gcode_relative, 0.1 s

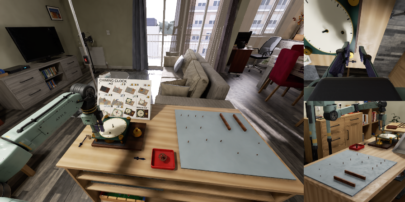R 699 203 126, 0 0 -100, -98 17 0, 26. Base. Camera 244 -14 605, 82 -13 -56, -16 -99 0

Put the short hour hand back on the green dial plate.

G91 G1 X-13.1 Y-22.7 Z0.3 A-0.1 B-0.1 C-0.5 S26.2
